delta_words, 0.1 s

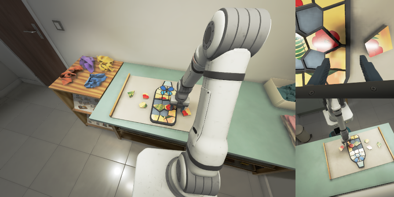R 195 668 433, 0 100 0, 99 0 -14, 59. Base. Camera 739, 0 79 62, 100 0 0

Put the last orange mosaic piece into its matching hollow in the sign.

R right 38 up 3 away 3 ccw 8 open 11 B500500500
